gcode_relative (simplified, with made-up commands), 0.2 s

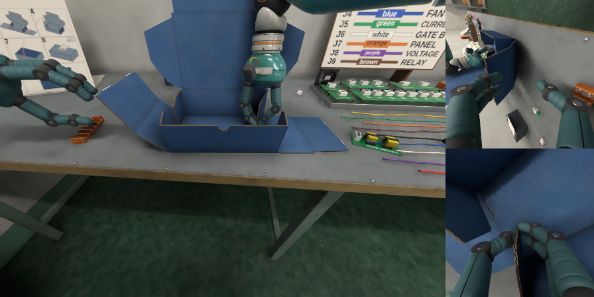R 522 -90 820, -17 -1 -98, 52 85 -10, 0, tips 0 -8 145, 12 5 145, -12 7 145. L 459 271 889, 23 -81 -53, 2 55 -83, 55, tips 0 37 145, 12 -36 146, -12 -35 146. Base. Head 0 42. Camera 190 0 1023, 74 0 -67, 0 -100 0

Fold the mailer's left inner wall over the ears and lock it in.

T2 G91 G1 X0.6 Y-7.0 Z-2.7 A0.0 B0.0 C0.3 S55.8
T2 M100 (index) 0.0 -1.0 0.0
